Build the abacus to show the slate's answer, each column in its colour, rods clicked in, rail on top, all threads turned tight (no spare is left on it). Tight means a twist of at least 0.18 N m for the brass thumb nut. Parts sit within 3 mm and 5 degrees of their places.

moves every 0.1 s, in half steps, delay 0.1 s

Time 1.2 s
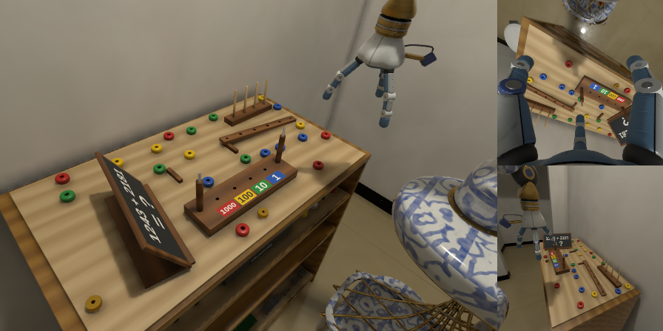C540 R573577405499600501429500429142t500418647i571541647m429541647e643494371

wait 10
R500498500t500506500i495497500m505497500
Rt500512500i490494500m510494500
R500498500t500511500i490494500m510494500
Rt500509499i491495499m509495499
Rt500506500i491495500m509495500
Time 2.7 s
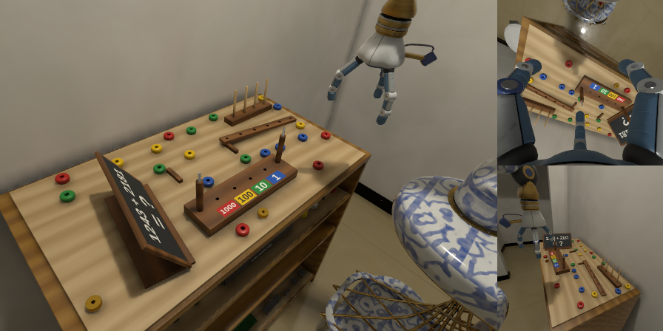C540 R573577405499600501429500429123t500430647i560535647m440535647e644494371

Rt500505500i490495500m510495500
Rt500506500i490494500m510494500
Rt500507500i490494500m510494500 B502502500
Rt500508500i490494500m510494500 B510508500
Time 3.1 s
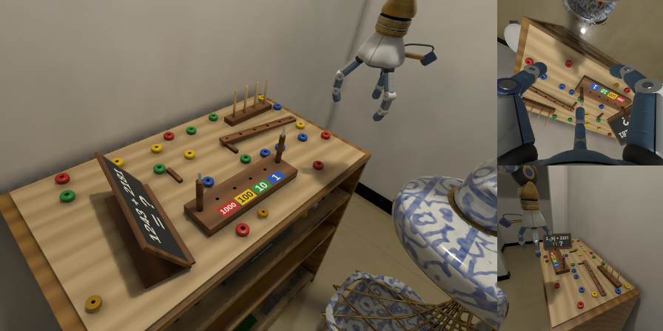C540 R573577405499600501429500429100t500438647i548528647m452528647e644494371

Rt500508500i490494500m510494500 B521516500
Rt500508500i490494500m510494500 B530523500
Rt500508500i490494500m510494500 B535527500
Rt500508500i489494500m511494500 B536528500
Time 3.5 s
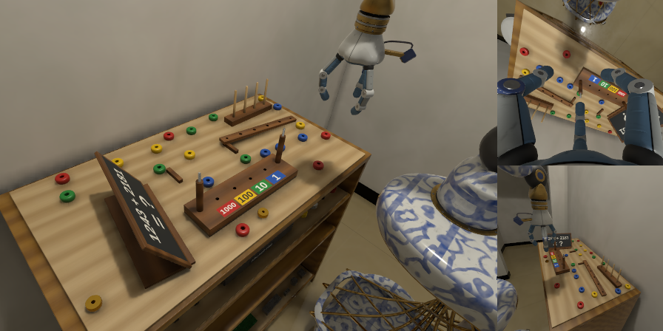C540 R558577407499600501429500429072t500450647i535520647m465520647e628494373

Rt500511500i489494500m511494500 B532525500
Rt500512500i495497500m505497500 B525520501
Rt500512500i496497500m504497500 B516512501
Rt500512500
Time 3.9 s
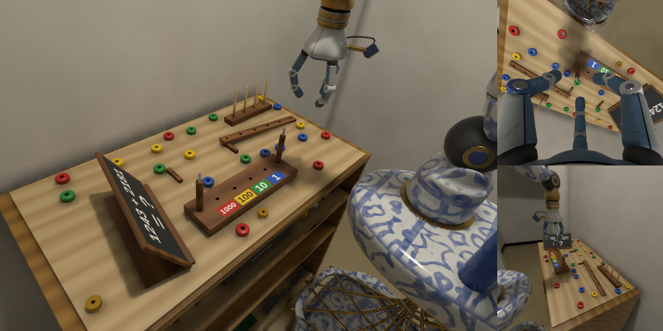C540 R543577409500600501429500429048t500464647i526515647m474515647e614494375

Rt500506498i490495497m510495497
Rt500501500i499500500m501500500
Rt500502499i498499499m502499499
Rt500512497i488493495m512493495
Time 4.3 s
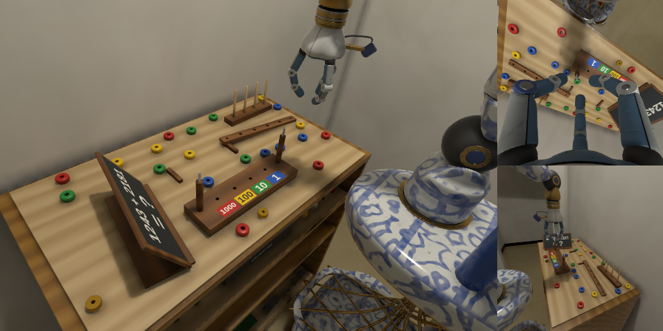C540 R544577409499600501429500429038t500469646i521513646m479513646e614494375

Rt500502501i502501501m498501501
Rt500499502i505503502m495503502
Rt500496502
hold
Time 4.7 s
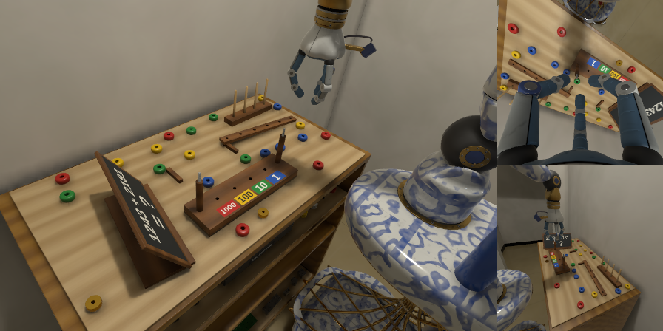C540 R544577409499600501429500429035t500473647i521513646m479513646e614494375

hold
hold
R491498506500502500500
R477494519500504500500
R460490535500508500500
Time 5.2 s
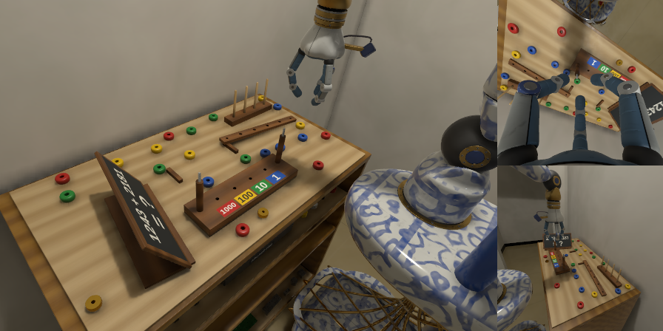C540 R542577410499600501429500430039t500473647i523514647m477514647e612495376

R445488548498512502500
R434488563498516502500
R425492579500518502500
R419498591500520502500
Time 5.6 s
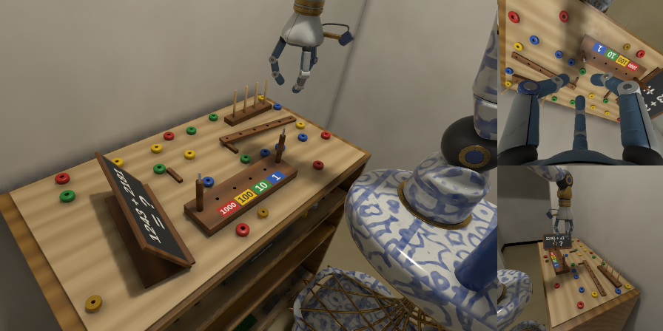C540 R530574422499600500422499437039t500473647i523514647m477514647e597498386

R421506599500522502500
R426516604501524504500
R432526606501524504500
R442532604503524504500
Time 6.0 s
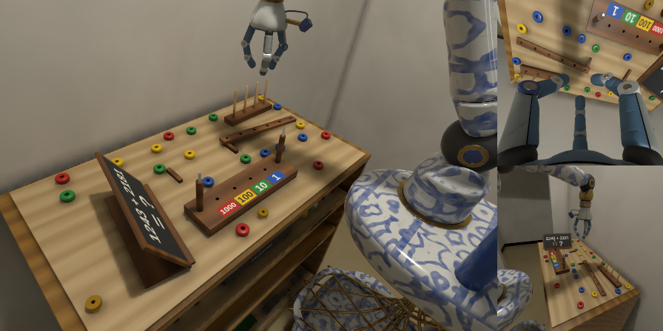C540 R515575440498600499414498450039t500473647i523514647m477514647e583507397

R453538598502522502500
R463540587502520502500e456578564
R473542575505518503500
R484536561504516501500
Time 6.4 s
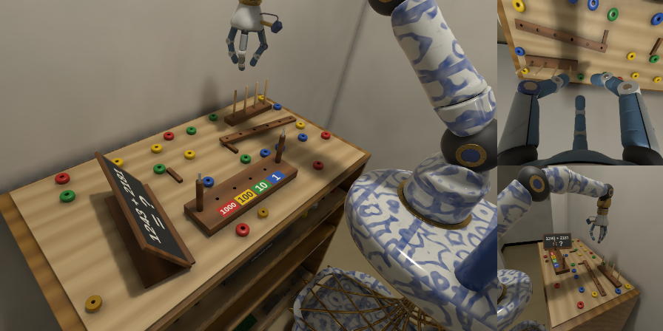C540 R504582462498600500407498464039t500473647i523514647m477514647e569524412

R491530545502512502500
R494522530502508502500
R497510515
R499502504
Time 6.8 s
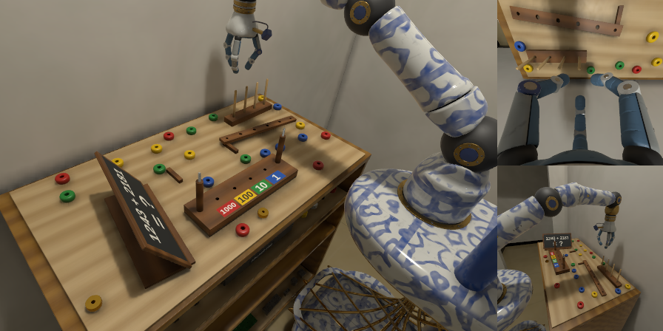C540 R501589472498600502404498474039t500473647i523514647m477514647e564536420

hold
hold
hold
R498520500498500498500t500504500i496498500m504498500
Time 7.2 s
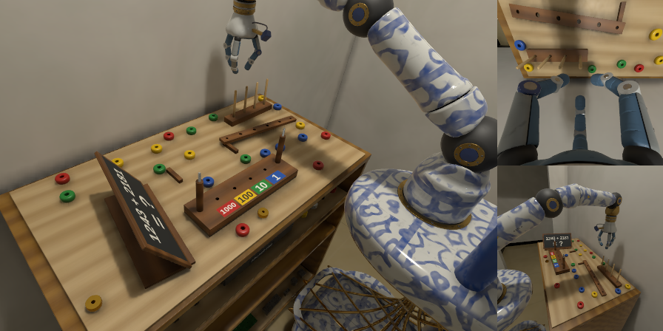C540 R501589473497600503404498474039t500473647i523514647m477514647e564535420

R496544501497500496500t500506500i495497500m505497500
R496570501
R500584500500500498500t500506500i495497500m505497500
R502584500t500505500i495497500m505497500
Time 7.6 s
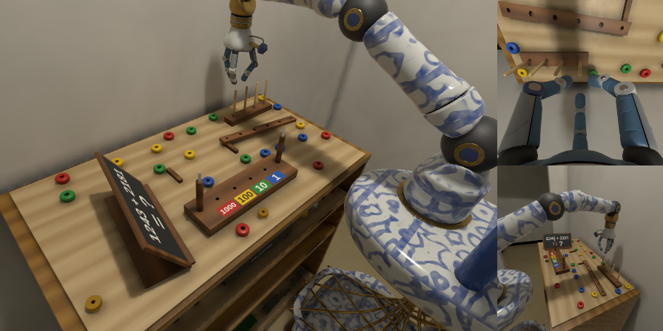C540 R500603473500600501404500474026t500479647i518511647m482511647e563539421

R500578500t500506498i493496497m507496497
R500572500t500502500i498499500m502499500
R502570502
R502552502
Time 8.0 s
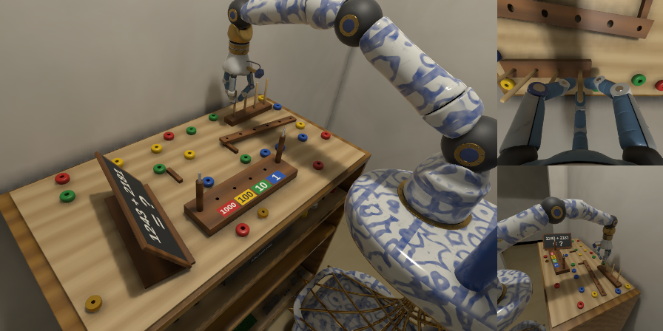C540 R500620473500600501404500474017t500483647i514509646m486509646e561542422

R500532500
R500514498
R500504500
hold
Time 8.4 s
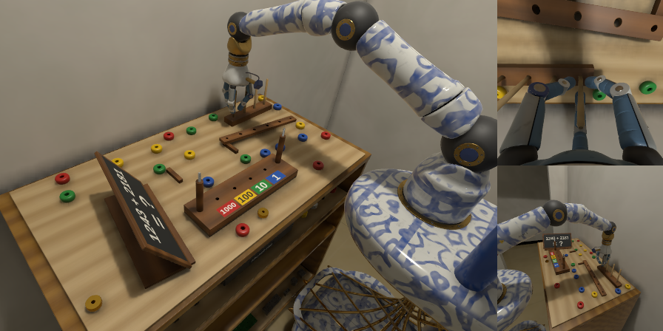C540 R500625473500600501404500474018t500483647i515509647m485509647e561544422

R500498500
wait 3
R500498500
hold
hold
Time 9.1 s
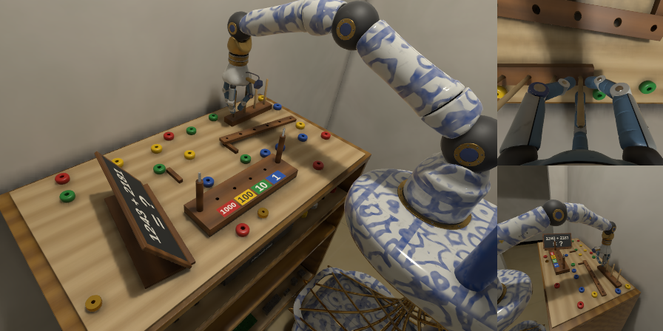C540 R500624473500600501404500474018t500483647i515509647m485509647e561544422

hold
Rt500507500i494496500m506496500
hold
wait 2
Ri498499499m502499499
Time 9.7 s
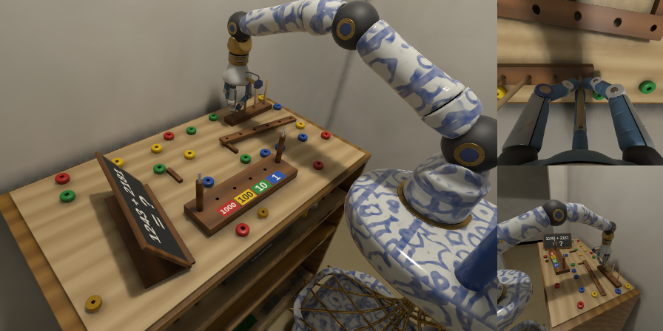C540 R500624473500600501404500474007t500489647i510506647m490506647e561544422

Rt500502499i496498498m503498498
Ri495498498m505498498
Rt500503499i494497498m505498498
Rt500503498i494497497m506498497
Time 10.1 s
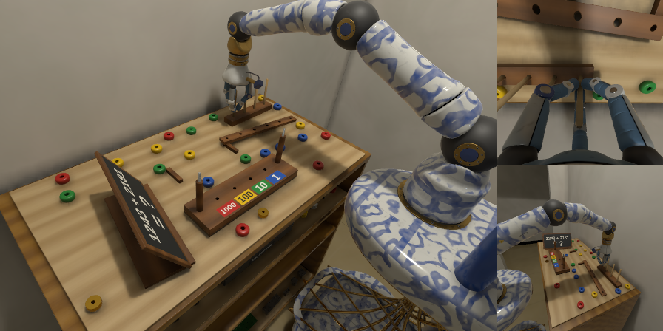C540 R500624473500600501404500474005t500490647i509505647m491505647e561544422

Rt500504498m507498497
hold
hold
R500488500t500507496i490494494m509494494
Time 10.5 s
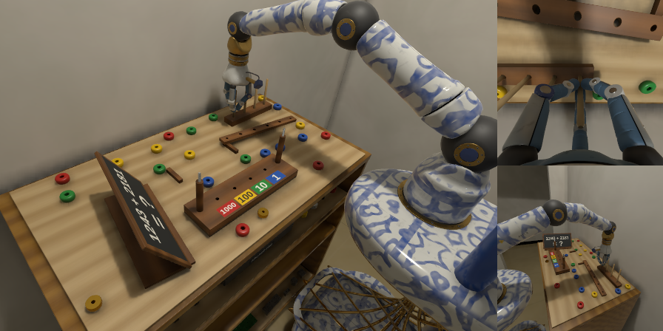C540 R500624473500600501404500474004t500490647i509505647m491505647e561544422

R500474500t500515492i480489487m519489487
R500458500t500521487i473485479m526485479
R501446494m526486480
R499448465t500519488
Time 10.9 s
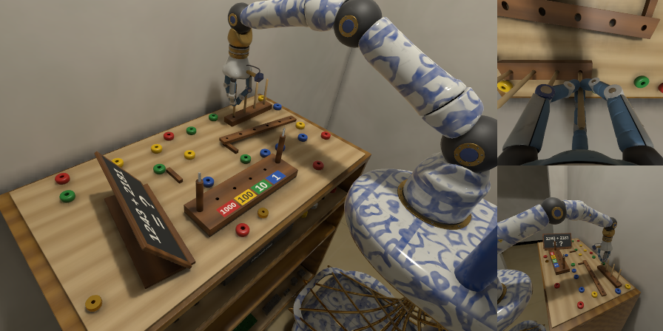C540 R500618473499600501404500474002t500492646i508504646m492504646e562542422

R496458431
R493468401
R493476381
R493486369
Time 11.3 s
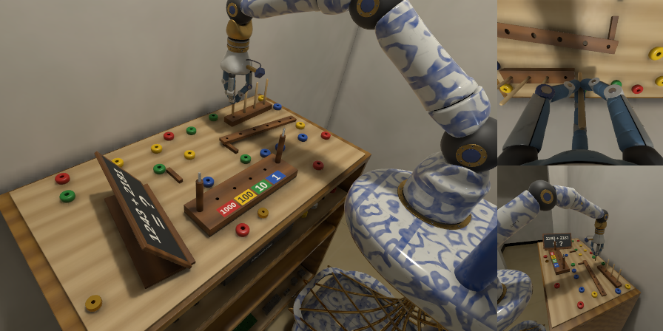C540 R499609456499600502404500474002t500492646i508504646m492504646e564530413

R492494365
R491498363498500498500
R491502363
R492506367
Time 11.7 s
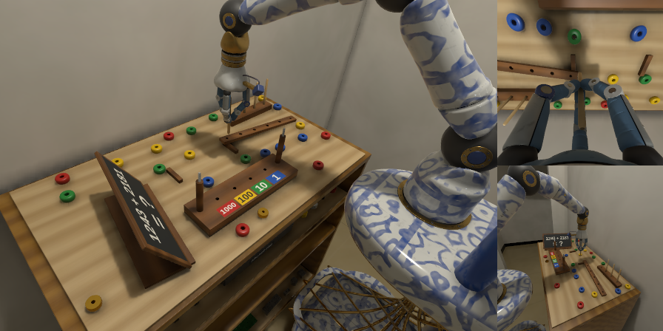C540 R497609423499600501404500474002t500492646i508504646m492504646e567516395

R492508365
R491510363498500498500
R492510367
R493510379
